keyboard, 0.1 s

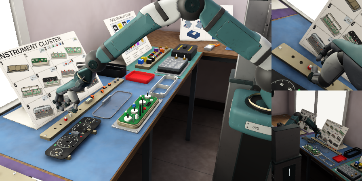R -264 470 798, -8 98 -17, -92 -1 39, 8, tips 18 30 106, 18 63 108, 6 43 74. Base. Camera 514, 0 43 90, 100 1 0

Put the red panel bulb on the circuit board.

> f4 s1 x1
